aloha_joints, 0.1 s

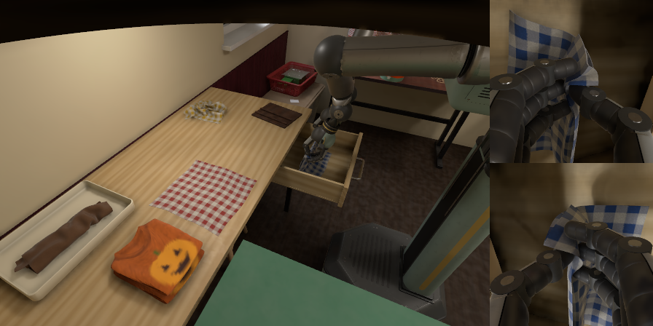R joints 82 29 -126 109 -53 -37 -15, 459 -160 754, 30 -5 -95, -95 -2 -30, 0, tips 0 -6 143, 23 3 145, 0 12 147, -23 5 145. L joints 83 2 -127 98 -58 -29 5, 457 16 755, 31 5 -95, 95 -2 31, 0, tips 0 6 144, 23 -4 144, 0 -12 148, -23 -5 145. Torso joints 766. Base. Camera 325 924 1446, 33 -70 -64, -90 -43 1
[1.456, 0.039, -2.216, 1.707, -1.017, -0.513, 0.092, 0.00, 0.000, 0.006, 0.144, 0.023, -0.004, 0.144, 0.000, -0.012, 0.148, -0.023, -0.005, 0.145, 1.425, 0.500, -2.192, 1.904, -0.920, -0.647, -0.259, 0.00, 0.000, -0.006, 0.143, 0.023, 0.003, 0.145, 0.000, 0.012, 0.147, -0.023, 0.005, 0.145, 0.766, 0.000, 0.000, 0.000]

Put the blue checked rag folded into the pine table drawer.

[1.433, 0.048, -2.212, 1.663, -0.999, -0.528, 0.042, 0.00, 0.000, -0.002, 0.140, 0.023, -0.004, 0.144, 0.000, -0.002, 0.144, -0.023, -0.003, 0.144, 1.414, 0.502, -2.198, 1.862, -0.869, -0.648, -0.311, 0.00, 0.000, 0.001, 0.140, 0.023, 0.003, 0.145, 0.000, 0.003, 0.144, -0.023, 0.003, 0.144, 0.766, 0.000, 0.000, 0.000]
